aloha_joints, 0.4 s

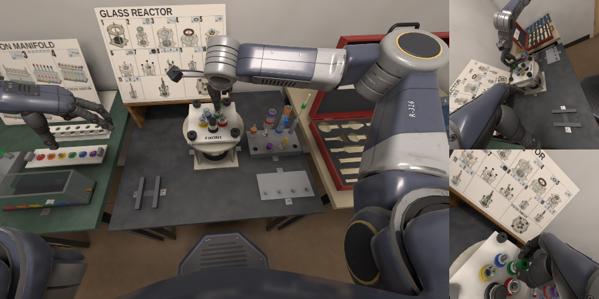R joints 18 99 -91 93 62 -80 78, 534 -15 212, 1 -1 -100, 100 0 1, 19, tips 14 28 124, 23 59 125, 6 64 126, -10 43 56, -22 42 51. L joints 80 79 -52 104 113 -100 -34, 369 296 294, 0 0 -100, -44 90 0, 96, tips 15 11 123, 24 -105 124, 6 -105 125, -10 -40 66, -22 -39 59. Torso joints 535. Base. Camera 103 -4 608, 53 -5 -84, -8 -100 0
[1.390, 1.379, -0.909, 1.813, 1.964, -1.740, -0.587, 1.00, 0.015, 0.011, 0.123, 0.024, -0.105, 0.124, 0.006, -0.105, 0.125, -0.010, -0.040, 0.066, -0.022, -0.039, 0.059, 0.321, 1.732, -1.585, 1.623, 1.089, -1.396, 1.361, 0.19, 0.014, 0.028, 0.124, 0.023, 0.059, 0.125, 0.006, 0.064, 0.126, -0.010, 0.043, 0.056, -0.022, 0.042, 0.051, 0.535, 0.000, 0.000, 0.000]

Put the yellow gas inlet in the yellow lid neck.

[1.389, 1.379, -0.910, 1.816, 1.963, -1.738, -0.585, 1.00, 0.015, 0.011, 0.123, 0.024, -0.105, 0.125, 0.006, -0.105, 0.125, -0.010, -0.040, 0.065, -0.021, -0.039, 0.059, 0.470, 1.789, -1.495, 1.689, 1.199, -1.328, 1.109, 0.26, 0.014, 0.027, 0.124, 0.023, 0.067, 0.125, 0.006, 0.067, 0.126, -0.010, 0.042, 0.060, -0.021, 0.040, 0.056, 0.536, 0.000, 0.000, 0.000]
